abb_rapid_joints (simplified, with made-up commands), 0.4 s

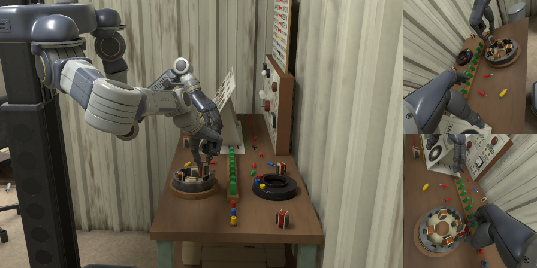R joints 47 81 -109 114 53 -44 35, 421 -70 105, 0 0 -100, 70 71 -1, 7, tips 15 32 124, 16 62 125, 6 45 63, -10 43 56, -22 42 51. L joints 19 11 -4 119 34 -106 -43, 397 185 121, 0 0 -100, -71 71 -1, 96, tips 15 12 123, 21 -106 124, 4 -106 125, -13 -107 122, -28 -104 102. Torso joints 559. Base. Camera 489 -1177 583, -6 94 -33, 100 6 -1
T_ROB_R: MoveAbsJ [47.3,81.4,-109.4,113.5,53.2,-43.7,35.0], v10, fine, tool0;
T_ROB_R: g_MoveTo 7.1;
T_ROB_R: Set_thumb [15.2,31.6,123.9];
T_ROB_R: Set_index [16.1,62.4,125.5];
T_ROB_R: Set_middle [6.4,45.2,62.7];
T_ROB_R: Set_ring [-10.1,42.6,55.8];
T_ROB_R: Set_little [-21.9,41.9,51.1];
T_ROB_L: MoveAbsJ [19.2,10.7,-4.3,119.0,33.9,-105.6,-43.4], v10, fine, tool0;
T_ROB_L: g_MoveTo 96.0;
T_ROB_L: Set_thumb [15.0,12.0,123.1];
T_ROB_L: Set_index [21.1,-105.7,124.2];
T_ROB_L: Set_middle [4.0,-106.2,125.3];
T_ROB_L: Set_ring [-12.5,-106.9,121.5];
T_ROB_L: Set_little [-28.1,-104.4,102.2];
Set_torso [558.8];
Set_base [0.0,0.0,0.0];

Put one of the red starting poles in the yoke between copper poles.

T_ROB_R: MoveAbsJ [47.3,80.4,-110.1,113.6,51.6,-43.7,35.8], v20, fine, tool0;
T_ROB_R: g_MoveTo 0.0;
T_ROB_R: Set_thumb [16.1,44.1,120.2];
T_ROB_R: Set_index [17.9,48.8,121.3];
T_ROB_R: Set_middle [6.4,45.3,62.8];
T_ROB_R: Set_ring [-10.5,42.1,56.3];
T_ROB_R: Set_little [-21.4,41.4,51.4];
Set_base [0.0,-0.1,0.0];
